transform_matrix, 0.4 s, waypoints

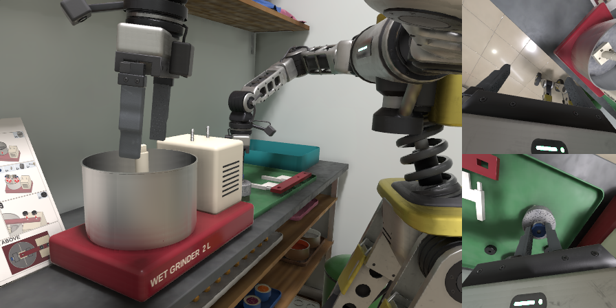R 370 -268 85, 0 0 -100, -13 99 0, 26. L 421 331 280, 10 1 -100, 10 -100 0, 110. Base. Camera 266 736 348, 13 -97 -20, -99 -13 3
right matrix: -0.991 -0.132 0.005 0.370 -0.132 0.991 -0.004 -0.268 -0.004 -0.004 -1.000 0.085; gripper: 0.026
left matrix: 0.991 0.097 0.098 0.421 0.096 -0.995 0.013 0.331 0.098 -0.003 -0.995 0.280; gripper: 0.110
base: 0.000 0.000 0.000

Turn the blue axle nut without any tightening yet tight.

right matrix: -0.711 0.703 -0.001 0.370 0.703 0.711 -0.004 -0.268 -0.002 -0.003 -1.000 0.081; gripper: 0.000
left matrix: 0.991 0.097 0.097 0.421 0.096 -0.995 0.013 0.331 0.098 -0.004 -0.995 0.280
